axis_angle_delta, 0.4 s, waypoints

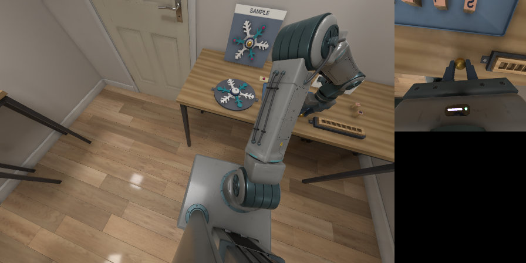R 492 -261 848, 0 -1 -100, 15 -99 1, 25. Base. Head 14 63. Camera -15 165 1407, 44 11 -89, 25 -97 0

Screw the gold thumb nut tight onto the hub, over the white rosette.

position: 2.1 8.0 3.0; rotation: 0.02 0.79 0.61 0.1; gripper: 0.0
base: 0.0 0.0 0.0
